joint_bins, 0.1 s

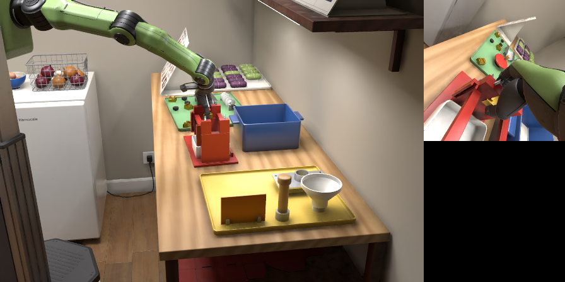R joints -52 87 45 57 52, 278 -694 137, 14 -17 -97, 82 57 2, 28, tips 15 25 125, 20 69 125, 4 69 126, -12 64 122. Torso joints 830. Base. Camera -1258 -1346 763, 85 35 -40, 38 -93 -1

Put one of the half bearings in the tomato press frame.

128 128 128 128 128 96 128 128 128 128 128 128 128 128 128 128 130 128 128 128 128 128
